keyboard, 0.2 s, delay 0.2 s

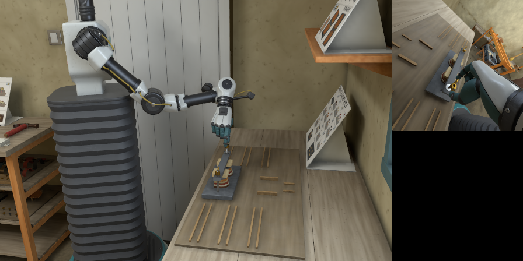R 99 545 1438, 0 100 0, -24 0 -97, 23, tips 16 20 124, 15 72 125, 7 45 63, -10 43 56, -22 42 51. Base. Camera 1486, -1 32 95, 100 4 0

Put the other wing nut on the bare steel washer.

> d1 f1 s1 x15
